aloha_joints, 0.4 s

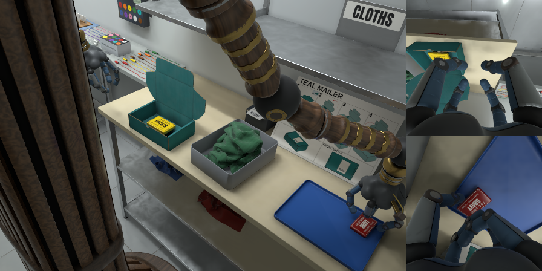R joints 16 31 46 48 -23 -73 -131, 579 -617 908, 0 0 -100, 14 99 0, 70, tips 0 -45 179, -26 0 112, 0 45 179, 16 0 145. L joints 12 -18 31 115 30 -90 -85, 387 463 1052, 34 -17 -93, -62 70 -35, 50, tips 0 35 179, 35 0 178, 0 -35 179, -35 0 179. Torso joints 744. Base. Camera -288 -615 1733, 62 49 -61, 65 -76 4
[0.201, -0.311, 0.541, 2.011, 0.515, -1.577, -1.477, 0.26, 0.000, 0.035, 0.179, 0.035, 0.000, 0.178, 0.000, -0.035, 0.179, -0.035, 0.000, 0.179, 0.274, 0.542, 0.795, 0.838, -0.396, -1.266, -2.290, 0.36, 0.000, -0.045, 0.179, -0.026, 0.000, 0.112, 0.000, 0.045, 0.179, 0.016, 0.000, 0.145, 0.744, 0.000, 0.000, 0.000]

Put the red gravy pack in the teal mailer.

[0.201, -0.311, 0.541, 2.011, 0.515, -1.576, -1.477, 0.26, 0.000, 0.034, 0.179, 0.035, 0.000, 0.179, 0.000, -0.035, 0.178, -0.035, 0.000, 0.178, 0.318, 0.565, 0.781, 0.739, -0.416, -1.197, -2.279, 0.36, 0.000, -0.045, 0.179, -0.026, 0.000, 0.114, 0.000, 0.045, 0.179, 0.020, 0.000, 0.139, 0.744, 0.000, 0.000, 0.000]
